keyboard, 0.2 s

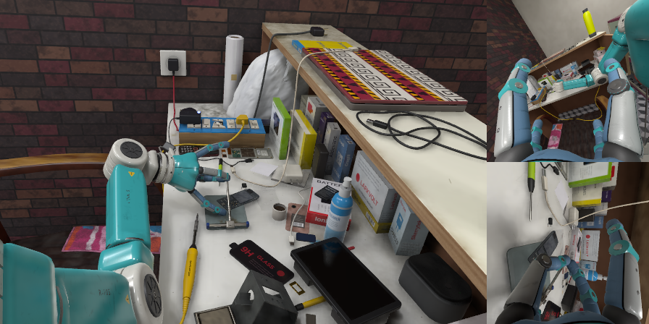R -12 461 708, 86 35 37, 51 -61 -61, 0, tips 0 -4 120, 75 0 122, 0 6 122, -73 0 122. L -566 201 393, 97 7 22, 23 -31 -92, 126, tips 0 73 123, 73 0 123, 0 -73 123, -73 0 123. Camera 528, 3 51 86, 100 -7 0

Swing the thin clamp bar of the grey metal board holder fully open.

R> r2 s1 i2
